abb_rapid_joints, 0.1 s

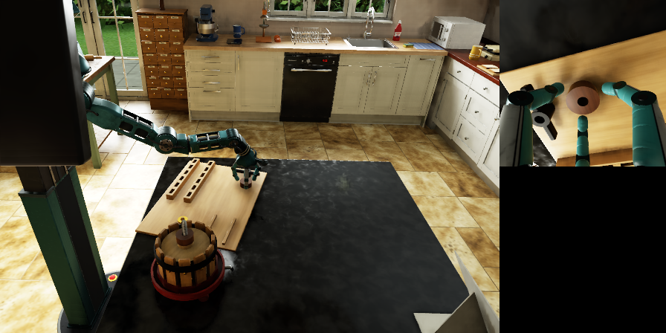R joints -16 50 44 15 -56 157, 662 196 36, 0 0 -100, -81 -58 0, 69, tips 0 -42 153, 37 22 152, -37 22 153. Torso joints 764. Base. Camera 754 -1160 952, -5 85 -53, 100 7 2
MoveAbsJ [-16.4,49.9,44.0,14.5,-56.3,156.9], vmax, fine, tool0;
g_MoveTo 69.0;
Set_thumb [0.0,-42.1,152.8];
Set_index [37.4,21.6,152.2];
Set_middle [-37.4,21.6,152.5];
Set_torso [763.5];
Set_base [0.0,0.0,0.0];

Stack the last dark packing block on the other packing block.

MoveAbsJ [-16.4,50.0,42.3,14.8,-54.8,156.4], vmax, fine, tool0;
g_MoveTo 59.7;
Set_thumb [0.0,-36.1,152.8];
Set_index [34.2,20.1,152.1];
Set_middle [-33.4,18.6,152.5];
Set_base [-0.1,0.0,0.0];
